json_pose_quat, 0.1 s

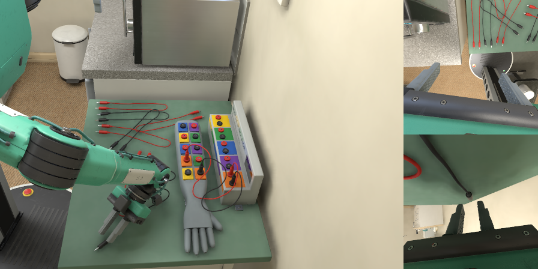R 495 -282 36, -46 -66 -60, 82 -57 -1, 25. L 320 328 412, 0 0 -100, 0 -100 0, 110. Camera 731 -821 931, -2 74 -67, 99 12 10
{"right": {"position": [0.495, -0.282, 0.036], "rotation": [0.205, 0.791, 0.416, -0.398], "gripper": 0.025}, "left": {"position": [0.320, 0.328, 0.412], "rotation": [0.001, 1.000, 0.000, -0.001], "gripper": 0.110}}

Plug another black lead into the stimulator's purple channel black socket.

{"right": {"position": [0.489, -0.291, 0.019], "rotation": [0.204, 0.792, 0.413, -0.400]}, "left": {"position": [0.320, 0.328, 0.411]}}
